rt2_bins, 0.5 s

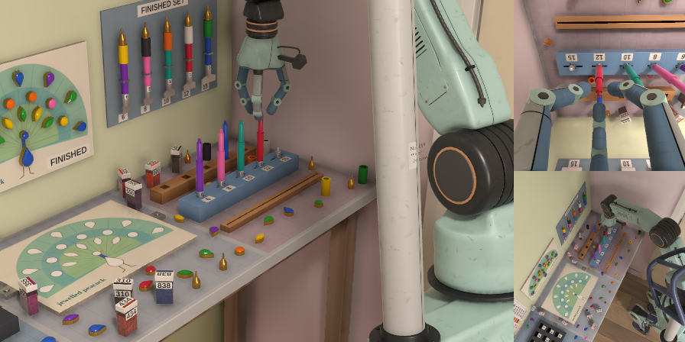R 533 -23 153, 0 0 -100, 23 97 0, 25, tips 0 -21 146, 18 10 146, -18 10 146. Camera -739 886 733, 74 -53 -41, -57 -82 2

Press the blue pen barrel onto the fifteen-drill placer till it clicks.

0 177 143 131 128 127 93 209 128 128 128 128 128 128 128 128 128
